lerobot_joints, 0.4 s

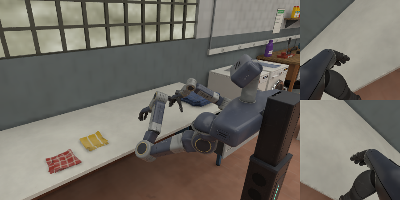R joints 29 74 -59 88 43 -93 42, 593 -138 962, 0 0 -100, 100 0 0, 96, tips 15 -13 123, 21 106 124, 3 106 125, -13 107 121, -29 104 102. L joints 28 66 -51 98 36 -103 40, 550 143 963, 0 0 -100, -100 0 0, 96, tips 15 12 123, 21 -105 124, 4 -107 125, -13 -106 121, -27 -102 104. Torso joints 490. Base. Camera -343 860 1611, 71 -58 -40, -63 -78 0
{"right_j1.pos": 28.7, "right_j2.pos": 74.0, "right_j3.pos": -58.6, "right_j4.pos": 87.9, "right_j5.pos": 43.0, "right_j6.pos": -92.8, "right_j7.pos": 41.5, "right_grip.pos": 100, "right_thumb_x.pos": 14.8, "right_thumb_y.pos": -12.5, "right_thumb_z.pos": 122.9, "right_index_x.pos": 21.1, "right_index_y.pos": 105.7, "right_index_z.pos": 124.2, "right_middle_x.pos": 3.4, "right_middle_y.pos": 106.3, "right_middle_z.pos": 125.5, "right_ring_x.pos": -12.8, "right_ring_y.pos": 107.3, "right_ring_z.pos": 121.5, "right_little_x.pos": -28.5, "right_little_y.pos": 104.4, "right_little_z.pos": 102.2, "left_j1.pos": 27.9, "left_j2.pos": 65.8, "left_j3.pos": -50.9, "left_j4.pos": 98.5, "left_j5.pos": 35.5, "left_j6.pos": -102.8, "left_j7.pos": 39.5, "left_grip.pos": 100, "left_thumb_x.pos": 14.9, "left_thumb_y.pos": 12.3, "left_thumb_z.pos": 123.0, "left_index_x.pos": 20.8, "left_index_y.pos": -105.5, "left_index_z.pos": 124.3, "left_middle_x.pos": 3.9, "left_middle_y.pos": -106.5, "left_middle_z.pos": 125.0, "left_ring_x.pos": -12.5, "left_ring_y.pos": -106.3, "left_ring_z.pos": 121.2, "left_little_x.pos": -27.4, "left_little_y.pos": -101.5, "left_little_z.pos": 103.8, "t1.pos": 490.5, "forward.pos": 0.0, "left.pos": 0.0, "turn_left.pos": 0.0}

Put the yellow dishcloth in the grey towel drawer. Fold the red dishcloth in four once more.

{"right_j1.pos": 28.7, "right_j2.pos": 74.0, "right_j3.pos": -58.6, "right_j4.pos": 87.9, "right_j5.pos": 43.0, "right_j6.pos": -92.8, "right_j7.pos": 41.5, "right_grip.pos": 100, "right_thumb_x.pos": 14.8, "right_thumb_y.pos": -12.7, "right_thumb_z.pos": 123.4, "right_index_x.pos": 21.0, "right_index_y.pos": 105.9, "right_index_z.pos": 124.5, "right_middle_x.pos": 3.5, "right_middle_y.pos": 106.2, "right_middle_z.pos": 125.5, "right_ring_x.pos": -12.7, "right_ring_y.pos": 107.3, "right_ring_z.pos": 121.5, "right_little_x.pos": -28.6, "right_little_y.pos": 104.6, "right_little_z.pos": 102.3, "left_j1.pos": 27.9, "left_j2.pos": 65.8, "left_j3.pos": -50.9, "left_j4.pos": 98.5, "left_j5.pos": 35.5, "left_j6.pos": -102.8, "left_j7.pos": 39.5, "left_grip.pos": 100, "left_thumb_x.pos": 14.8, "left_thumb_y.pos": 11.5, "left_thumb_z.pos": 123.3, "left_index_x.pos": 21.3, "left_index_y.pos": -105.4, "left_index_z.pos": 124.1, "left_middle_x.pos": 3.9, "left_middle_y.pos": -106.7, "left_middle_z.pos": 125.0, "left_ring_x.pos": -12.5, "left_ring_y.pos": -106.5, "left_ring_z.pos": 121.2, "left_little_x.pos": -27.7, "left_little_y.pos": -104.2, "left_little_z.pos": 102.5, "t1.pos": 490.5, "forward.pos": 0.0, "left.pos": 131.8, "turn_left.pos": 0.1}
